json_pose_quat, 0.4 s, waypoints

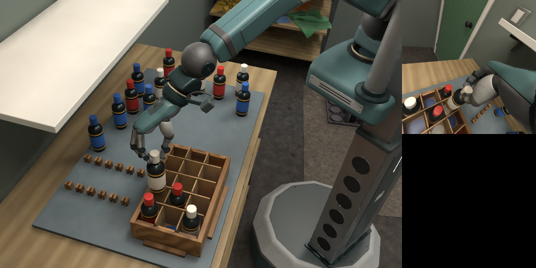R 122 736 1037, -19 8 -98, 38 93 0, 16, tips 16 31 124, 22 61 126, 4 63 125. Base. Camera -409 1058 1690, 55 -47 -69, -62 -78 4
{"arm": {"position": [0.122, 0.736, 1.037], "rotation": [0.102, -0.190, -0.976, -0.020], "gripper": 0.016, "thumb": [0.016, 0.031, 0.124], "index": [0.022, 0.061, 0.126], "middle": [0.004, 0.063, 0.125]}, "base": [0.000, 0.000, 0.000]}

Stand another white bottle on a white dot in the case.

{"arm": {"position": [0.120, 0.737, 0.999], "rotation": [0.087, -0.170, -0.982, -0.017], "gripper": 0.001, "thumb": [0.017, 0.040, 0.122], "index": [0.021, 0.056, 0.124], "middle": [0.004, 0.061, 0.124]}}
